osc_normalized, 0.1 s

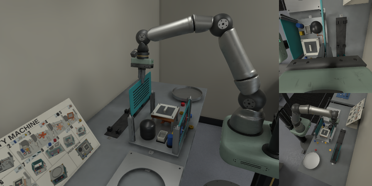R 571 118 305, -1 21 -98, 100 3 0, 4. Base. Camera 174 906 671, 42 -79 -44, -90 -44 -5

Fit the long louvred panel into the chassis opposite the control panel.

[0.001, -0.005, -0.021, 0.000, 0.000, 0.000, 1.00, 0.000, 0.000, 0.000]
